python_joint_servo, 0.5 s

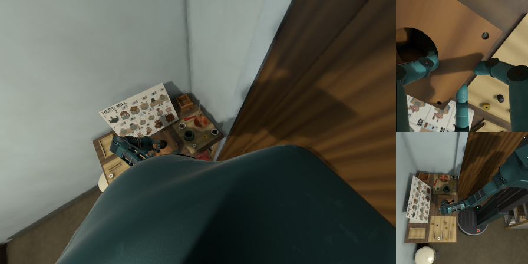R joints -21 18 79 -44 -108 -81, 459 56 920, 0 -8 -100, -3 100 -8, 44, tips 0 -42 153, 21 12 148, -21 12 148. Torso joints 828. Base. Camera 83 -34 1702, 38 -25 -89, -55 -84 0
arm.servo_j([-0.366, 0.314, 1.377, -0.770, -1.890, -1.410])
arm.gripper.move(0.044)
arm.move_thumb(0.000, -0.042, 0.153)
arm.move_index(0.021, 0.012, 0.148)
arm.move_middle(-0.021, 0.012, 0.148)
torso.move(0.828)
base.move(0.000, 0.000, 0.000)

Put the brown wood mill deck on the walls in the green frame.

arm.servo_j([-0.375, 0.315, 1.345, -0.776, -1.875, -1.384])
arm.gripper.move(0.030)
arm.move_thumb(0.000, -0.017, 0.145)
arm.move_index(0.009, 0.005, 0.142)
arm.move_middle(-0.009, 0.005, 0.142)
